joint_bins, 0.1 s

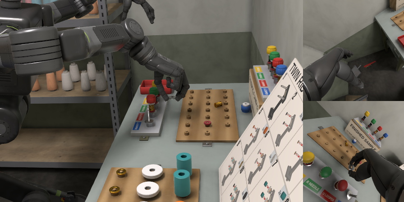R joints 126 64 -116 121 -119 64 -111, 514 -273 79, 4 0 -100, 100 -7 4, 18, tips 15 30 124, 24 64 126, 6 62 125, -10 41 57, -21 41 52. L joints 96 61 -55 123 73 -98 55, 468 252 196, 0 0 -100, -100 0 0, 96, tips 15 12 123, 21 -106 124, 4 -106 125, -13 -107 122, -28 -104 102. Torso joints 178. Base. Camera 362 -1309 508, 8 92 -39, 99 -12 -7

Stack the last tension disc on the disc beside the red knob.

133 138 128 139 128 139 133 8 128 128 128 128 128 128 128 128 128 128 128 128 128 128 128 128 128 128 128 128 128 128 255 128 128 128 128 128 128 128 128 128 128 128 128 128 128 128 128 128 128 128
